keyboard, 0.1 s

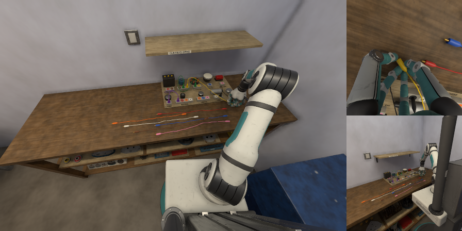R 467 693 608, -2 100 1, -90 -2 44, 27, tips 0 -37 147, 12 -4 150, 9 11 146, -8 11 146, -11 -4 148. Base. Camera 724, 0 81 58, 100 0 0

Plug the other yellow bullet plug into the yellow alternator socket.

> r5 x3
